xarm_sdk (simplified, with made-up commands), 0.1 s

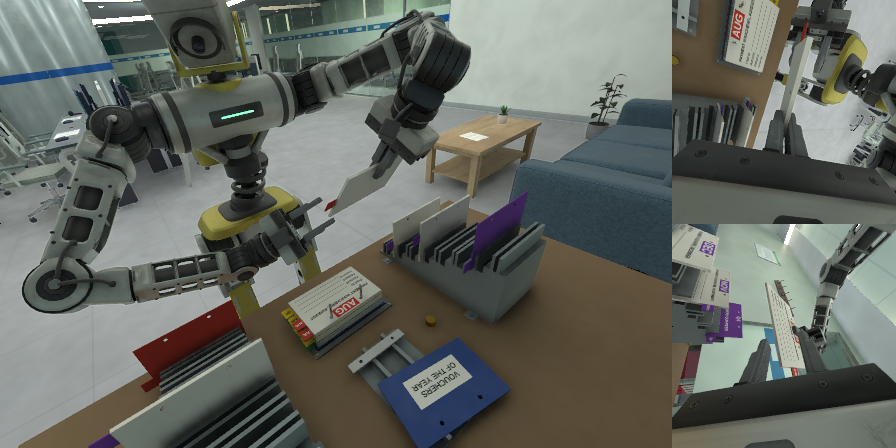R 325 53 233, 36 84 40, -60 -12 79, 40. L 398 141 318, -52 -12 -84, -84 -12 53, 4. Base. Camera 795 -216 544, -71 45 -54, 59 80 -11
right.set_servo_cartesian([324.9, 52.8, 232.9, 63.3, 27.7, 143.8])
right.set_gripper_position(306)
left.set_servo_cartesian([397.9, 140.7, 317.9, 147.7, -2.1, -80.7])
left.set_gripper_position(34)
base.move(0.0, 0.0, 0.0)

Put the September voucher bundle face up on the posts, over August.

right.set_servo_cartesian([314.2, 63.5, 238.3, 58.5, 30.3, 141.5])
right.set_gripper_position(221)
left.set_servo_cartesian([399.4, 105.0, 322.9, 139.7, -1.7, -78.5])
left.set_gripper_position(2)
